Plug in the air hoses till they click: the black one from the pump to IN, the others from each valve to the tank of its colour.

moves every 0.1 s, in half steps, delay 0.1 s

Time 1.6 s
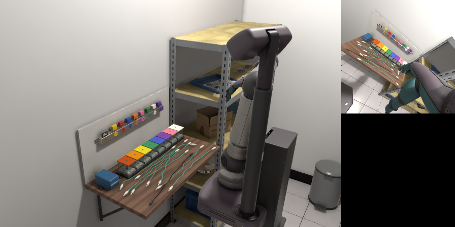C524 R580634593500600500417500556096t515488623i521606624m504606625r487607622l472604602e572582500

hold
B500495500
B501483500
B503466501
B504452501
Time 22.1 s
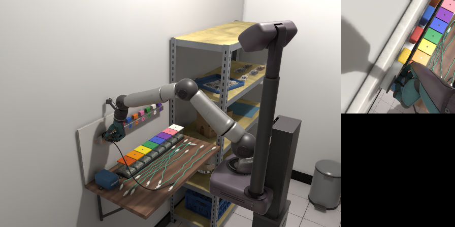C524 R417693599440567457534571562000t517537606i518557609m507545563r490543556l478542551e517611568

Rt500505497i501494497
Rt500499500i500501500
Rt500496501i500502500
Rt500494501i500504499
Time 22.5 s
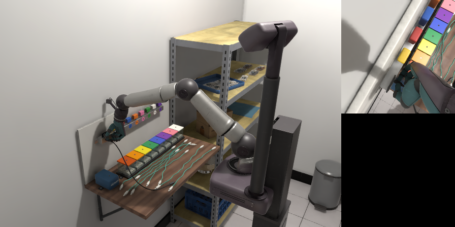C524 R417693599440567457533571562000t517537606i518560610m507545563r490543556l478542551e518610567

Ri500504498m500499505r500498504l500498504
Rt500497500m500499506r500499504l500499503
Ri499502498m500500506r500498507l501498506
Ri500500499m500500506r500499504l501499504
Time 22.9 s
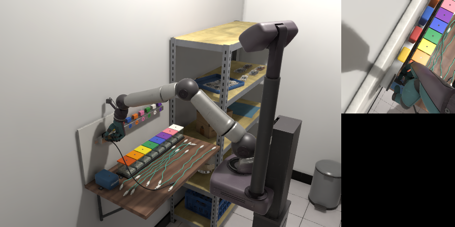C524 R417693599440567457533571563008t517531607i518564608m507544568r490542559l478540554e518610567

Ri500499500m500499505r500500503l500500503
Rr500500502l500500502
R512500495498504499500r500500502
R521502491497508496500m500500501r500500502
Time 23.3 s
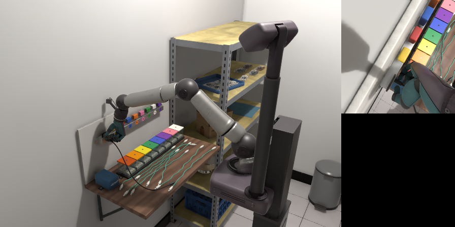C524 R417693599440567457533571563008t517531607i518564608m507543573r490541564l478539558e518610567

R527504488495512493500r500500502l501500501
R528504486495514493500r500499501
R522504489
hold
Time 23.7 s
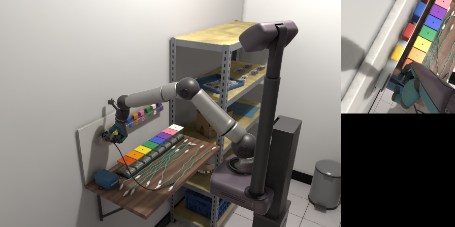C524 R420694597439568459539571559008t517531607i518563608m507543574r490540566l479539559e519609566

hold
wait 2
R502496501
R499496502
hold
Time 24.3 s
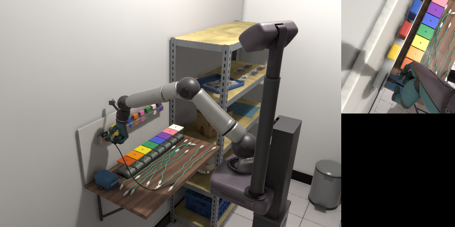C524 R421694597439568459541571558008t517531607i518563608m507543574r490540566l479539559e519608565

hold
hold
hold
Rt500505500i500495500
hold
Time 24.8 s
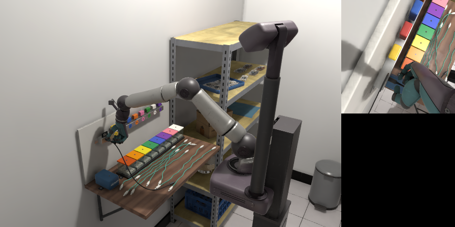C524 R421694597439568459541571558008t517531607i518563608m507543574r490540566l479539559e519609565

Ri500495500
Ri500495500
Ri500495500
Rt500501500i500495500
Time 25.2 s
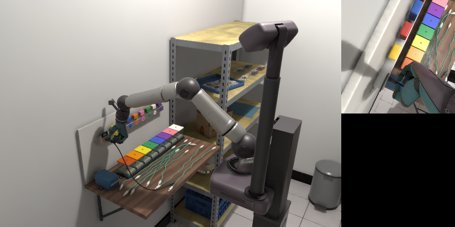C524 R421694597439568459541571558000t517536607i518558608m507543574r490540566l479539559e519609565

Rt500502500i500495500
Rt500503500i500500499
Rt501502498i501497498
Rt501507495i502492495m500500498r500501498l500500498
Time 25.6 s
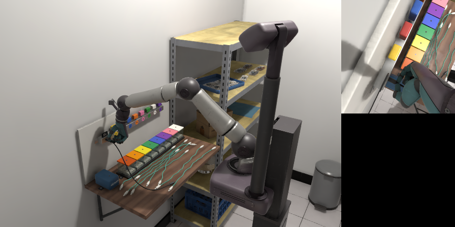C524 R421694597439568459541571558000t517536607i519554609m507543574r490540566l479539559e519609565

Rt502511493i503487493m500500497r500500497
Rm500500497r500500497l501500497
Rt501511494i502488493m500500497r500500497
Ri502489494m500500497r500500497l501501498
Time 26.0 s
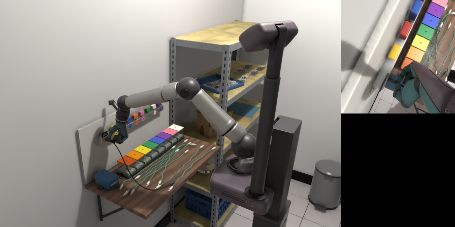C524 R421694597439568459541571558000t518537606i519553608m507543571r490540563l479539557e519609565

Ri503488493m500500497r500500497l500500498
Rt502512493i503487492m500500497r500500497l500500498
Rt502513493m500500497l500500498
Rt502512494i503488493m500500497r500501497l500501498
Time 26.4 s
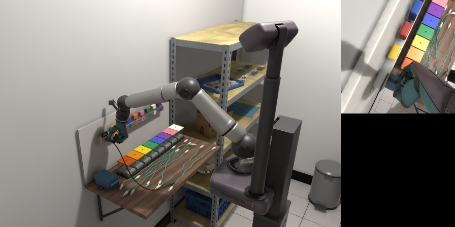C524 R421694597439568459541571558000t517538606i519552608m507543567r490540559l479540554e519609565

Rt502513493i503487492m500500497l500501498
Rt502515491i503485490m500501498
R495496504t503519487i505481486r499501499l500501499
R491494509t503520487i505481485m500501499
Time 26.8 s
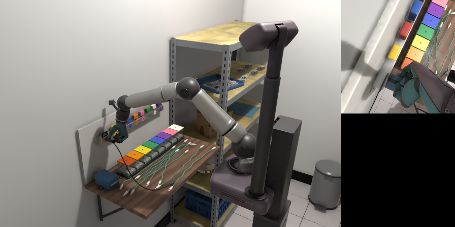C524 R421694597439568459541571558000t517538607i519552609m507544564r490541557l479541552e519609565

R487492511r499501499l500501499
R481490513r500502499
R478490515
R474488518
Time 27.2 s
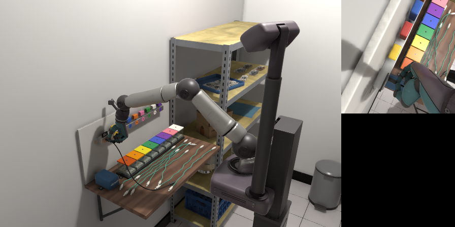C524 R421694597440569459541571558000t517539606i519553609m507545563r490543556l478542551e518610566

hold
hold
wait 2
R486492513
R493496508
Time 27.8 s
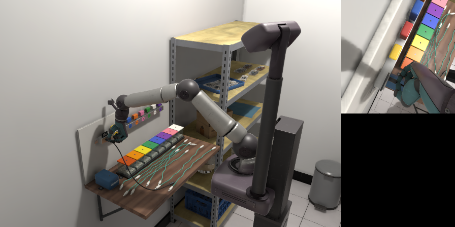C524 R420693597440569459542571557000t517540606i519554609m507545563r490543556l478542551e517611566

R503498504
R508500498
R510500499
hold
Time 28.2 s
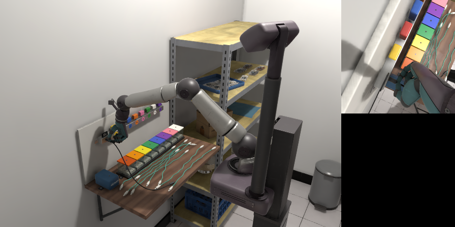C524 R421694597439568459541571558000t517539606i519554609m507545563r490543556l478542551e518609565

hold
Rt503517488i504481486
Rt502513492i503484490m500501499
Ri503485490
Ri503484489
Rt502509494i502490492m500499503r500499502l500499501
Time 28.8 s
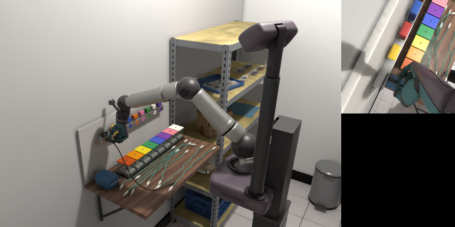C524 R421694597439568459541571558000t517539607i519553609m507545562r490543556l478542551e519608565

Rt501499499i500501496m499499506r500499504l500499503
Rt501493500i499509498m499499509r500498508l501498507
Rt500492501i499510499m500499505r500499505l501499505
Ri499509501m500500502
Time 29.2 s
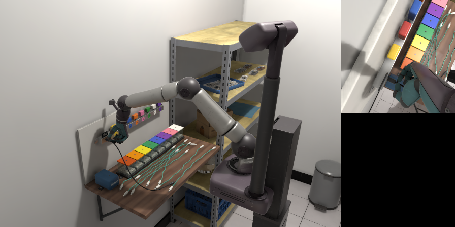C524 R421694597439568459541571558001t518535606i518558607m506544570r490541562l478540556e519608565

Rt500497500i500503501m500500502r500500502l500500502
Rm500500504
Ri500499500r500500502
Rl500500501
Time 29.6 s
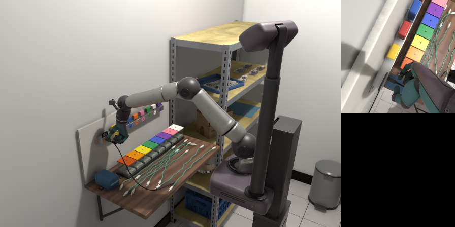C524 R421694597439568459541571558008t518530607i518564608m506544573r490541564l478540558e519608565

Rr500499501
R502498501r500499501
Rl501499501
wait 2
R510488506t500498500i500502500
R517478510
R532466513508494502500
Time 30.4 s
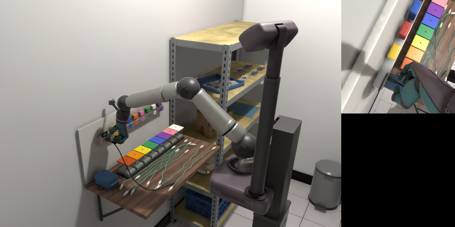C524 R421694597439568459541571558009t518530606i518563608m506544574r490540566l479539560e519608565

R540460511519486504500
R541464505534474505500
R539474496546466508500
R539482488552458509500
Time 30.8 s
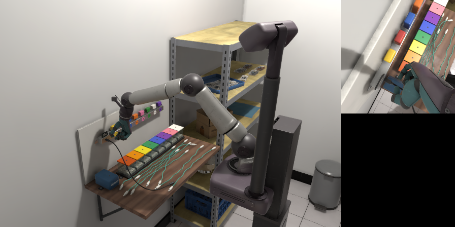C524 R426689598440570461536567565011t518529606i518565608m506544574r490540566l479539560e524603563

R544486483556454511500
R549488477555452508500
R553490475556450506500
R555492471554450505500
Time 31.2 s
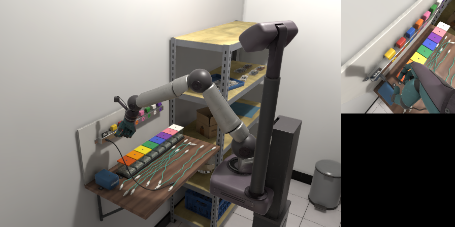C524 R432687597445577469516547587011t518529606i518565608m506544574r490540566l479539560e531596555

R556494470553448504500
R556496470552448502500
R558500471552446502500
R558504471550446501500
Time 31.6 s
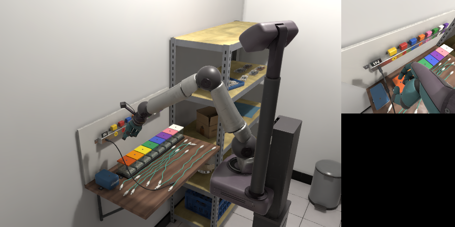C524 R440686593450584478490520597011t518529606i518565608m506544574r490540566l479539560e539590547

R560510471548444500500
R560514471548444497500
R560518474546442496500
R560520474547442494500
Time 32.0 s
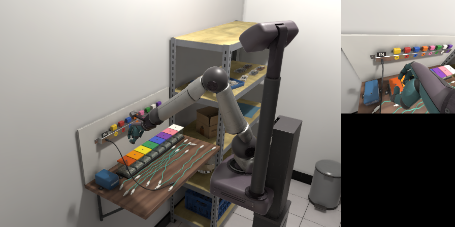C524 R449688589455589487462495593011t518529606i518565608m506544574r490540566l479539560e543589535

R561522477545440493500e481538395
R562524480543440492500
R563528482542440491500
R562534484540438490500
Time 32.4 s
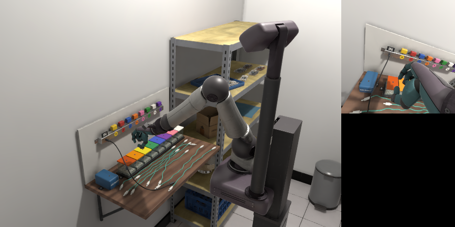C524 R458692586462592496436477573011t518529606i518565608m506544574r490540566l479539560e541594520

R563540485538438489500e461542464
R562544487536436488500e454540479
R562546487533436486500e451538493
R561548489530434483500e448534510
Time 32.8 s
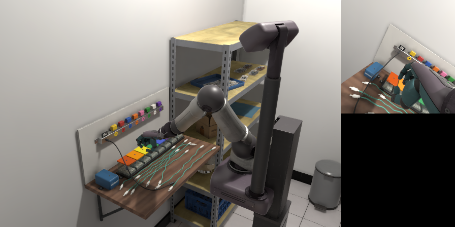C524 R467697584467594504415469543011t518529606i518565608m506544574r490540566l479539560e535600513

R560548490527434481500e446532523
R560550490523432479500
R558550491521432479500
R558550491517432478500
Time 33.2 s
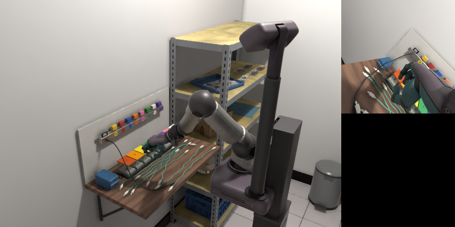C524 R476705582474596509404473506011t518529606i518565608m506544574r490540566l479539560e527605515

R555550492514432478500e445536540
R552550493511430476500e445540540
R550550493507430474500e445544540
R544548495506430473500e451544539
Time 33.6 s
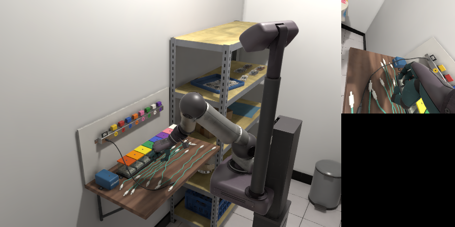C524 R484713581482598510406486470011t518529606i518565608m506544574r490540566l479539560e519610521

R537544495504430472500e454544536
R531540497503430474500e458546529
R524536498501430473500e460546523
R522534498500430475500e461548520
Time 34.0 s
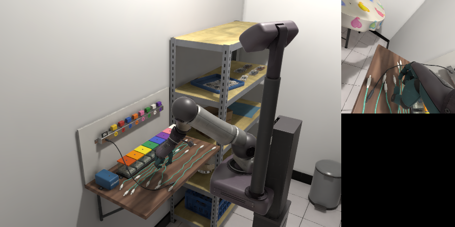C524 R490720580492599508422499437011t518529606i518565608m506544574r490540566l479539560e512616526

R517532498500430475500
R514532499500432472500
R512530500498432471500
R507530499499432469500
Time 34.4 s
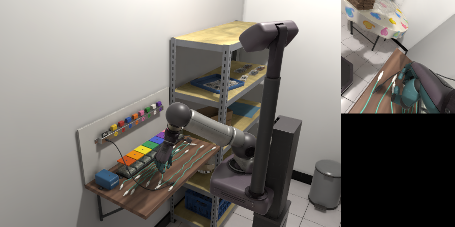C524 R493725580503600508451508413011t518529606i518565608m506544574r490540566l479539560e507623529

R504530500496432470500
R500530500497432469500
R500532500495434468500e473566494
R498530499496434466500e475572488
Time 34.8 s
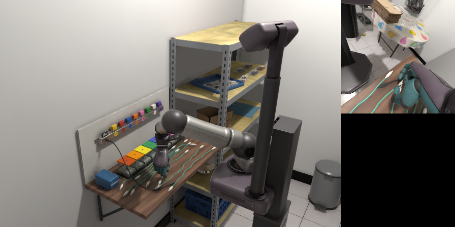C524 R494730579516598510486512402011t518529606i518565608m506544574r490540566l479539560e503631529

R498530499495436463500
R498530499495436463500
R499530497494438462500
R499526497495444465500
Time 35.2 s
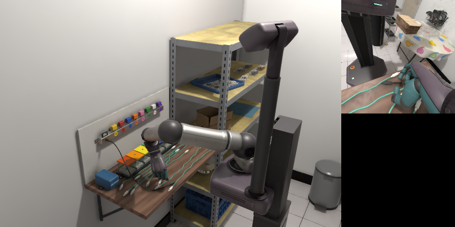C524 R494735579529594516522509403011t518529606i518565608m506544574r490540566l479539560e499642527

R499522497496452470500
R501514498497466480500
R502508501
hold
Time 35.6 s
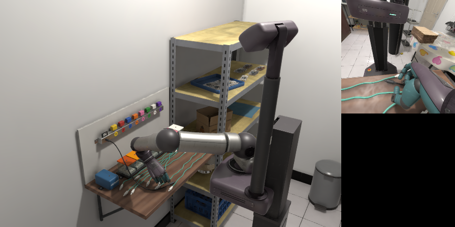C524 R494738579539589523548501412011t518529606i518565608m506544574r490540566l479539560e497651525

hold
hold
R523518504502508497500t500501500
R540538506503516495500t500504499i500496499m500500499r500500499l500500499
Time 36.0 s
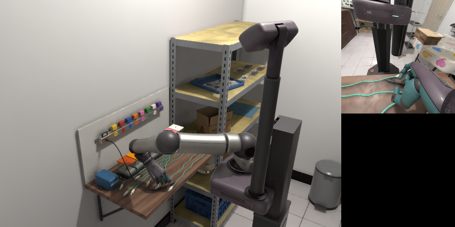C524 R494739579540588524552500414011t518529606i518565608m506544574r490540566l479539560e497652525

R546552508503518495500t500501500i499500500m499500500r500500501
R538554505502514497500t500505498i500495498m500500499r500500499
R524540502t500499500i500500501m500500501r500500501
R513524501t500503499i501496499m500500499r500500499
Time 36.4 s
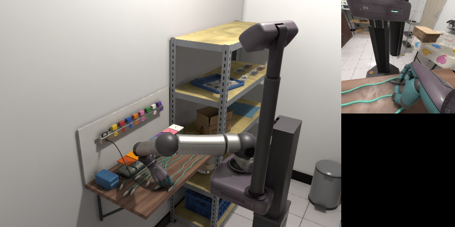C524 R499745580544587522545500411007t518531606i518563607m506544574r490540566l479539559e496656527

Rt500498501i500502502m500500501r500500501l500500501
Ri499503502m500501502
hold
hold
